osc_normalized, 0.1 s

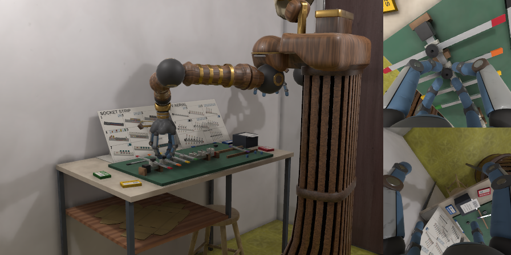R 451 -677 318, 0 0 -100, 0 100 0, 195, tips 0 -110 179, 109 0 179, 0 109 179, -109 0 179. L 580 322 91, 0 0 -100, 100 4 0, 38, tips 0 29 178, 28 0 178, 0 -28 179, -28 0 179. Base. Camera -612 1918 573, 53 -83 -17, -84 -54 0

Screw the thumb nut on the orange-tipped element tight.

[0.000, 0.000, 0.000, 0.000, 0.000, 0.000, -1.00, 0.000, 0.000, 0.000, 0.000, 0.000, 0.000, 0.000, 0.000, 0.000, 0.000, 0.000, 0.000, 0.005, 0.001, -0.002, -0.001, -0.003, 0.292, 0.61, 0.000, 0.000, 0.000, 0.000, 0.000, 0.000, 0.000, 0.000, 0.000, 0.000, 0.000, 0.000, 0.000, 0.000, 0.000]
